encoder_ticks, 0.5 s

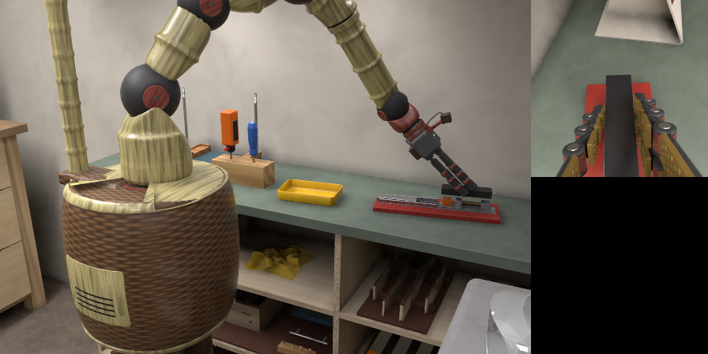R joints 38 35 32 78 -95 28 -53, 562 -580 905, 14 -70 -70, -98 -20 1, 32. Torso joints 259. Base. Camera -848 -811 1398, 81 48 -33, 50 -86 -2
2482,2452,2411,2933,963,2363,1442,32,259,0,0,2048

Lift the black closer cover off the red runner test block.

2554,2362,2481,2994,810,2333,1547,0,259,0,0,2048
